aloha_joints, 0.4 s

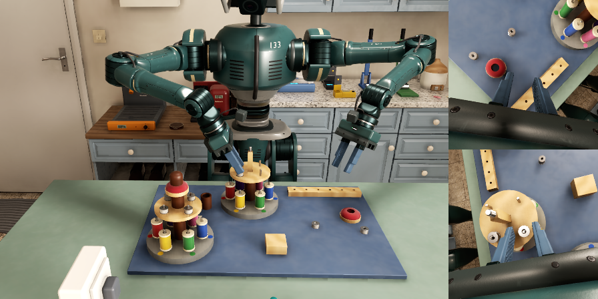R joints 93 38 -101 98 -71 56 -37, 474 -57 151, 0 50 -87, 100 0 0, 31. L joints 111 68 -124 116 -82 46 -14, 447 233 140, 26 -40 -88, -83 -55 1, 33. Torso joints 474. Base. Camera 1435 -66 643, -91 -3 -42, -3 100 -1
[1.936, 1.179, -2.157, 2.026, -1.429, 0.811, -0.242, 0.30, 1.625, 0.667, -1.760, 1.707, -1.237, 0.976, -0.651, 0.28, 0.474, 0.000, 0.000, 0.000]

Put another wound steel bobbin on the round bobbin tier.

[1.735, 0.880, -2.121, 1.724, -1.341, 0.644, -0.350, 0.30, 1.719, 0.864, -1.757, 1.859, -1.205, 1.033, -0.618, 0.28, 0.472, 0.000, 0.000, 0.000]
